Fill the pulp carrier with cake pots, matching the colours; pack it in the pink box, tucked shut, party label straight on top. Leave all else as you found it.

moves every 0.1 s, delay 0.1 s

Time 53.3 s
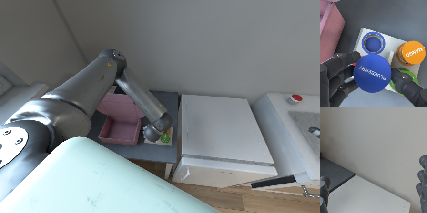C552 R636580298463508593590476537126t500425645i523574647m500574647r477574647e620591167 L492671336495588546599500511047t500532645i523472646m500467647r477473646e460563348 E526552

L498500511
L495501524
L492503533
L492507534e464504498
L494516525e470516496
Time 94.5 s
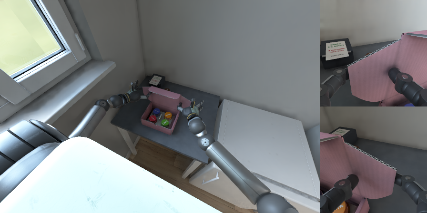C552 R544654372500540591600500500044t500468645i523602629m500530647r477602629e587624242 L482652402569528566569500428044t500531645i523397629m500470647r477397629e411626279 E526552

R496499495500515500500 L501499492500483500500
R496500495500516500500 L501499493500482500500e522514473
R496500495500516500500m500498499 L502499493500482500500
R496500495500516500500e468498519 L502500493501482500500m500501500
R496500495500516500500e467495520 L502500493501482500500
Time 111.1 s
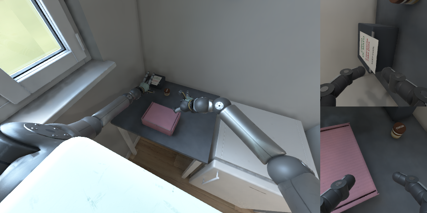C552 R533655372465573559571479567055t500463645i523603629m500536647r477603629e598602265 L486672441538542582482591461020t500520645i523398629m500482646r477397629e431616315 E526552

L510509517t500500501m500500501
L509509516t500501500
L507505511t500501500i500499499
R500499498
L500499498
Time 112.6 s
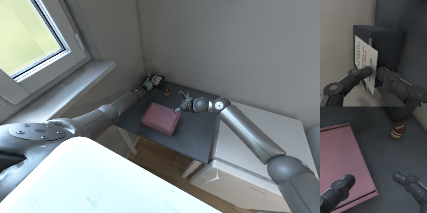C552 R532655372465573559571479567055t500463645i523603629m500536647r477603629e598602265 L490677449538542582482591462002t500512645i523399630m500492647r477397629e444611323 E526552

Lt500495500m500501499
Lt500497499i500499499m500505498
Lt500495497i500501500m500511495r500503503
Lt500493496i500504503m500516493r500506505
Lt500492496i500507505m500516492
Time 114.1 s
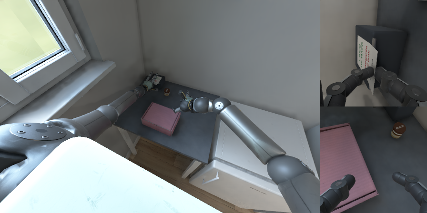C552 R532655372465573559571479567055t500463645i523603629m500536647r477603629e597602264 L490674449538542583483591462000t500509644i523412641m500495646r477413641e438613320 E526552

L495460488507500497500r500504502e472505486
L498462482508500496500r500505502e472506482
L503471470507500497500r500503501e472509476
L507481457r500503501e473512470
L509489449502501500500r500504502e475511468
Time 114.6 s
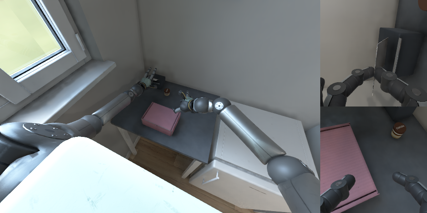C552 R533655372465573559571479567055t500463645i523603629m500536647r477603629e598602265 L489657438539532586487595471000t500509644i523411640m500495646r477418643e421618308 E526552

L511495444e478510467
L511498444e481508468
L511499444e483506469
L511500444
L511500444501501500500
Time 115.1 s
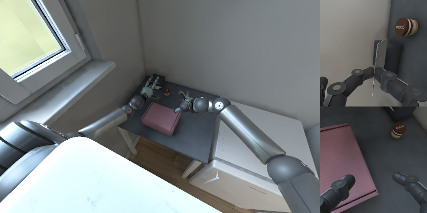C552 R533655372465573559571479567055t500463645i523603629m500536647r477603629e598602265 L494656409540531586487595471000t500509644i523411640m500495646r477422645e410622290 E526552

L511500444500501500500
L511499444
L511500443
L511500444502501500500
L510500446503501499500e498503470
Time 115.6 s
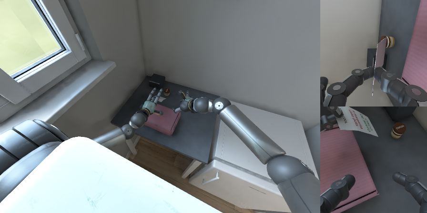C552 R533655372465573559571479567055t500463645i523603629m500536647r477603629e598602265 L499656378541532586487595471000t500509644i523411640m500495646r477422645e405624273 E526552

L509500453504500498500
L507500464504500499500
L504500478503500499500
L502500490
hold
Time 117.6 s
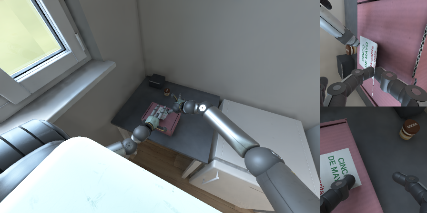C552 R523673381465573559571479567054t500463645i523603629m500536647r477603629e582604272 L502670359537557573475582449000t500508644i523411640m500495647r477422645e406625268 E526552

R499510499
R501512498
R502512499t500497501 L501500500
Rt500496501
R502511499500501498500t500495502
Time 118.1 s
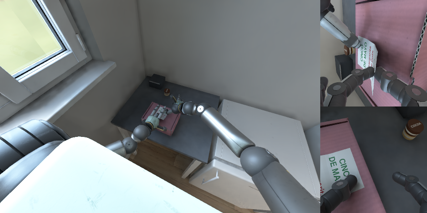C552 R522674383464572559571481568052t500466644i523603629m500536647r477603629e580604274 L502670360537557573474582449000t500509645i523411640m500495647r477422645e406625269 E526552

Rt500494502
Rt500493502
hold
Rt500492502
Rt500492503 L499500501
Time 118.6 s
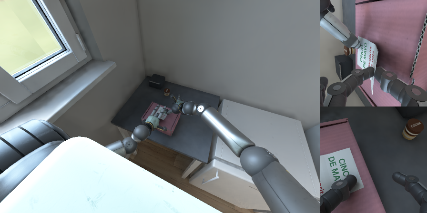C552 R523674383463572559571481567052t500466644i523603629m500536647r477603629e580604274 L502670360537557573474582449000t500509645i523411640m500495647r477422645e406625269 E526552

Rt500491503
hold
Rt500491502
Rt500491502
R500510499t500490502 Lt500496498m500506497
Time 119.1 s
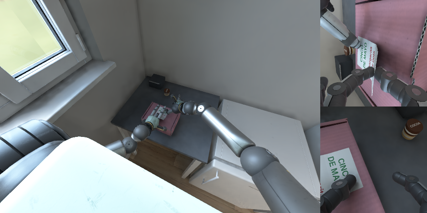C552 R523674383463572559571481567053t500465645i523603629m500536647r477603629e580604274 L502670360537557573474582449000t500509644i523411640m500495647r477422645e405625270 E526552

R500508498 Lt500501500m500501500
R500507498 Lm500499500
Rt500491501 Lt500501500
Lt500501500m500499500
Lt500502500m500498500
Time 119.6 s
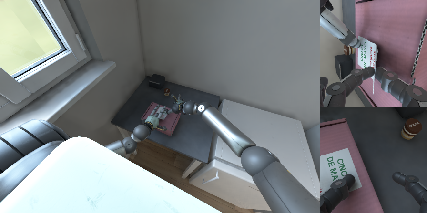C552 R523673383464572559571481567055t500463646i523603629m500536647r477603629e581604274 L501670359537557573474582449000t500510645i523411640m500494647r477422645e405625269 E526552

Lt500506500i500499499m500495500r500498499
Lt500510500i500493495m500490500r500487493
Rt500492500 Lt500511500i500491493r500483490
Lt500510500i500492494m500494500r500483489
Lt500507500r500487491
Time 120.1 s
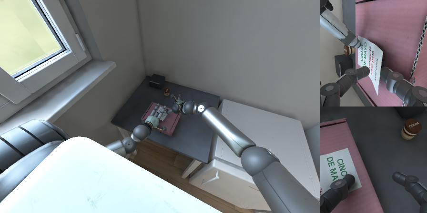C552 R523673383464572559571480567055t500463645i523603629m500536647r477603629e581604274 L501670359537557573474582449018t500520645i523407637m500485647r477408637e405625269 E526552

Li500496497r500490493
Li500490492
R499507497 Lt500501500r500497497
R499506497 Lt500500499
R499504497 Lt500499500r500497497
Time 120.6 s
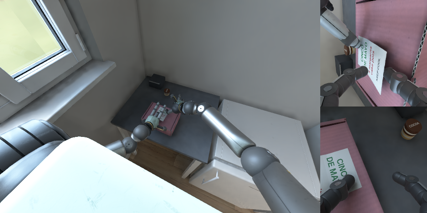C552 R523673383464572559572480567055t500463645i523603629m500536647r477603629e581604273 L501670359537557573475582449021t500523645i523399631m500484647r477400632e405625269 E526552

R499503497 Lt500499500r500497498
Lt500498501
Lr500497497
Rt500493500 Lt500498501
Lt500498500r500499499
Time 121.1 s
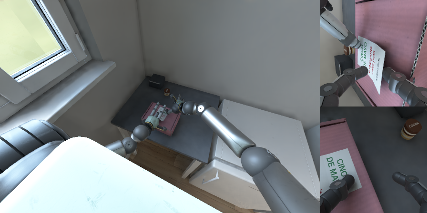C552 R523673383465572559571480567056t500462645i523603629m500536647r477603629e581604273 L501670359537557573474582449019t500521645i523399630m500484647r477398629e405624268 E526552

Rt500494500 Lt500498500
Lt500498500
Rt500495501
L500499498
L499499496
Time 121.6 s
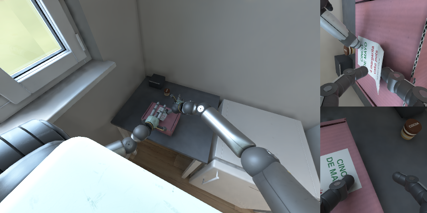C552 R523673382465572560571480567056t500462644i523603629m500536647r477603629e581604273 L501670359537557573474582449017t500519645i523399630m500484647r477397629e405624268 E526552

Rt500496501 L498499494t500499499
L497499492
L496498489
Rt500499501 L493497484e491495495
L488494484500498501500e490494492
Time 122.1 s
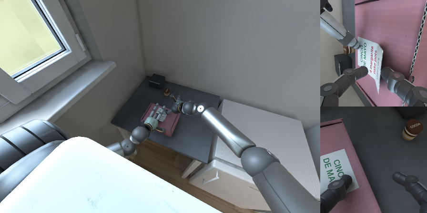C552 R522673382464572559571480567059t500458645i523603629m500536647r477603629e581604273 L499670355537557573475582449017t500519645i523399630m500484647r477397629e402623266 E526552

Rt500502501 L479490494500492501500e495497489
Rt500502500 L472488504500486500500t500499500e502502488
Rt500503500 L469487511500483500500
Rt500503500 L468487515500482500500
Rt500504500 L468486516501482500500
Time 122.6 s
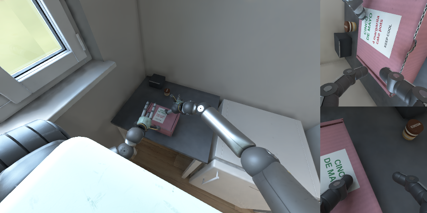C552 R522673382464572559571480567058t500460645i523603629m500536647r477603629e581604273 L484664358518558580488582444016t500518645i523399630m500484647r477397629e403623261 E526552

L467486516501481501500
Rt500505500 L467487516500481501500
L469488515500482500500
Rt500505500 L474489513500485500500e520510507
Rt500505500 L481492509500489501500
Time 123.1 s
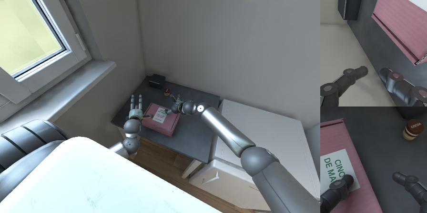C552 R522673382464572559571480567057t500461645i523603629m500536647r477603629e581604273 L467657367493558581506582443016t500518645i523399630m500484647r477397629e413629261 E526552

Rt500505500
Rt500505500 L498499500
hold
hold
Rt500504499
hold
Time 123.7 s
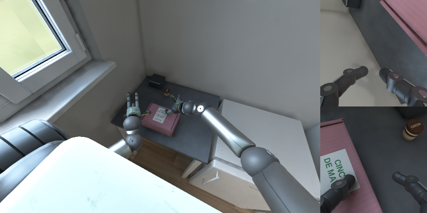C552 R522673382464572559571480567055t500463645i523603629m500536647r477603629e581604273 L464656368488557581508582443016t500518645i523399630m500484647r477397629e416630262 E526552

L502499499
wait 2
Rt500501500 L501499499
hold
Rt500500501
R500503496t500499501
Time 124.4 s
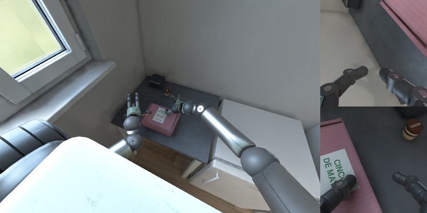C552 R522673382465572559571480567053t500465644i523603629m500536647r477603629e581604273 L465656368488557581508582443016t500518645i523399630m500484647r477397629e416630261 E526552

R495503493
R491502490t500498501
R488502488t500495501
R489502488t500493501
R490502487t500492501
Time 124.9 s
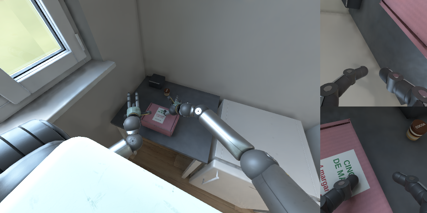C552 R518673378465572560571479567049t500469644i523603629m500536647r477603629e581607271 L465656368488557581508582443016t500518645i523399630m500484647r477397629e416630261 E526552

R491502485t500491501
R492502485t500490501
R493502485t500490501
R493503484t500489501
R492503484t500489501
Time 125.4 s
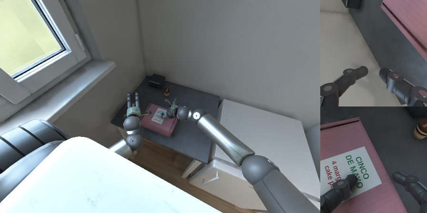C552 R513673372465572560571479567053t500465645i523603629m500536647r477603629e582610267 L465656368488557581508582443016t500518645i523399630m500484647r477397629e416630261 E526552

R493503484t500490500
R494503485
R494503485
R494503484
R494503484t500495501
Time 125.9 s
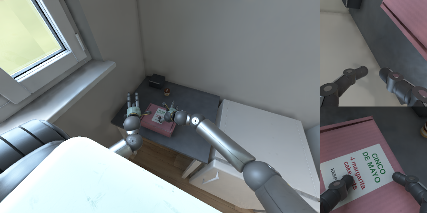C552 R510674365465572560572480567057t500460644i523603629m500536647r477603629e584613263 L465656368488557581508582443016t500518645i523399630m500484647r477397629e416630261 E526552

R497503488t500496501
hold
Rt500497501
R500503497t500497501
R500502497t500495501m500502500 Lt500501500m500499500
R501494497t500491500m500506500 Lt500505500m500495500
R502483496t500486500m500509500 Lt500508500m500492500
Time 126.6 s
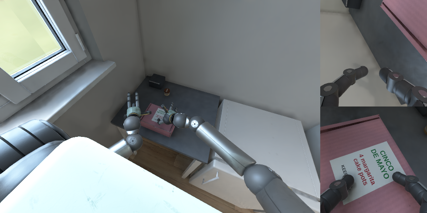C552 R509673363465573559571480567058t500461645i523603629m500536646r477603629e584614262 L465656368488557581508582443016t500518645i523399630m500484647r477397629e416630261 E526552

R507475490t500488499m500511500 Lt500511500m500489500
R515474480t500494500e522497490 Lt500512500m500488500
R520478474t500499500e527498485 Lt500513500m500488500
R523481472e526499482 Lt500513500m500488500
R523484471e525499480 Lt500513500m500488500
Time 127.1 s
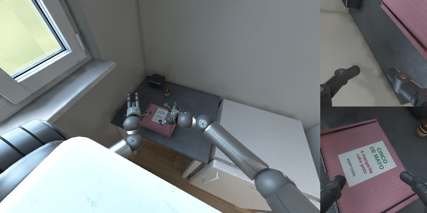C552 R515662354465573559571479567081t500449645i523603629m500547647r477603629e595613255 L465656368488557581508582443045t500532645i523399630m500469647r477397629e416630261 E526552

R522484471 Lt500513500m500488500
R522485471 Lt500513500m500488500
R522485472 Lt500509500
R519487475
R515489480
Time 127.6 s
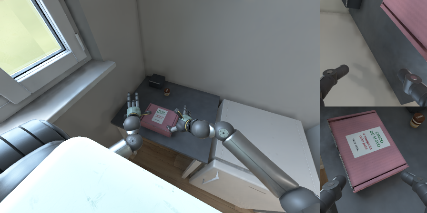C552 R527654340465573560571479567080t500449645i523603629m500548647r477603629e607612243 L465656368488557581508582443077t500548645i523399630m500453647r477397629e416630261 E526552

R509493488
R503497495
hold
hold
R500500499
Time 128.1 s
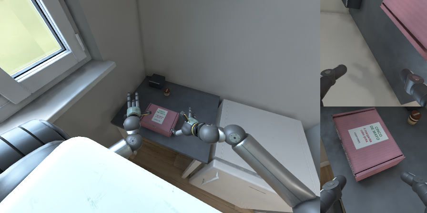C552 R530652335465573559571479567080t500449645i523603629m500548647r477603629e610612241 L465656368488557581508582443079t500549645i523399630m500452647r477397629e416630261 E526552

hold
L500499498
L499499498
hold
hold
hold
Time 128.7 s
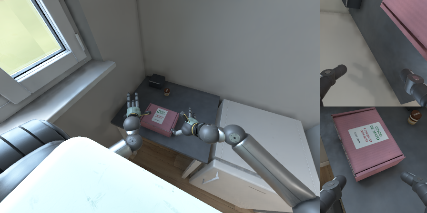C552 R530652335465573559571479567080t500449645i523603629m500548647r477603629e610612241 L464656368488557581508582443079t500549645i523399630m500452647r477397629e416630261 E526552

hold
hold
hold
hold
hold
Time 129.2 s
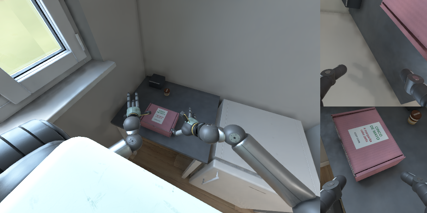C552 R530652335465573559571479567080t500449645i523603629m500548647r477603629e610612241 L464656368488557581508582443079t500549645i523399630m500452647r477397629e416630261 E526552

hold
hold
hold
hold
hold
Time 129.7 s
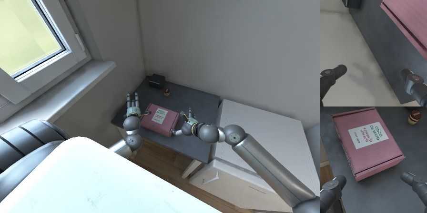C552 R530652335465573559571479567080t500449645i523603629m500548647r477603629e610612241 L464656368488557581508582443079t500549645i523399630m500452647r477397629e416630261 E526552

done
